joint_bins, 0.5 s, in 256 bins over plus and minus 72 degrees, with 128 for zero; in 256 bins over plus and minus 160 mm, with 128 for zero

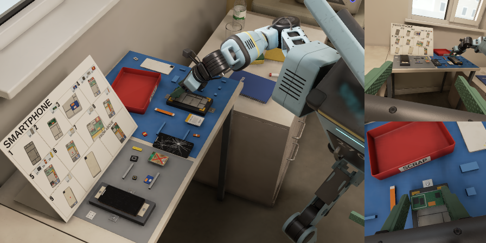R joints -42 44 70 133 -142 73 70, 234 -661 59, 29 -59 -75, -91 -43 -1, 56. L joints 54 29 -2 135 -81 68 -29, 411 107 252, 17 -98 -7, -98 -16 -9, 110. Torso joints 315. Base. Camera 986 257 1081, -45 -54 -71, -76 65 -1

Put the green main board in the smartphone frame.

128 126 124 130 124 127 130 125 128 128 128 128 128 128 128 255 128 128 128 128
